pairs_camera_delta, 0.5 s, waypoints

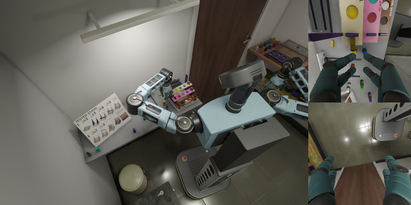R 774 -82 1030, 7 58 81, -96 27 -10, 112, tips 19 -66 131, 19 66 131, -19 66 131, -19 -66 131. L 90 -50 1171, 7 59 81, 50 68 -54, 16, tips 19 16 131, 19 -16 131, -19 -16 131, -19 16 131. Base. Camera 1061, -8 -58 -81

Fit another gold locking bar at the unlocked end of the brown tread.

R: position x=+0 y=+0 z=+0 thumb thumb_x=+0 thumb_y=+0 thumb_z=+0 index index_x=+0 index_y=+0 index_z=+0 middle middle_x=+0 middle_y=+0 middle_z=+0 ring ring_x=+0 ring_y=+0 ring_z=+0 | L: position x=+18 y=-9 z=+5 rotation rx=+0.0 ry=+0.2 rz=-0.3 grip=+1 thumb thumb_x=+0 thumb_y=+0 thumb_z=+0 index index_x=+0 index_y=+1 index_z=+0 middle middle_x=+0 middle_y=+0 middle_z=+0 ring ring_x=+0 ring_y=+0 ring_z=+0 | base forward=+0 left=-1 turn_left=+0.0
